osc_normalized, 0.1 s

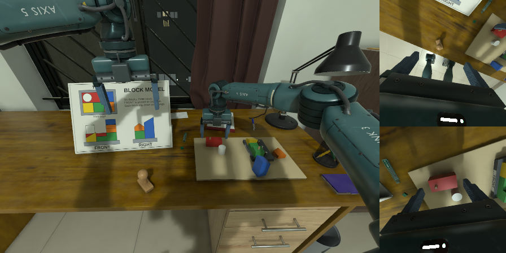R 602 -240 814, 0 -1 -100, -27 -96 1, 95. L 493 49 1036, 0 0 -100, 0 -100 0, 110. Base. Camera 116 -19 1209, 81 -18 -56, -22 -98 0

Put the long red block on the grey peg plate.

[-0.001, 0.000, -0.040, 0.000, 0.000, 0.000, -0.73, 0.000, 0.000, 0.000, 0.000, 0.000, 0.000, -1.00, 0.000, 0.000, 0.000]
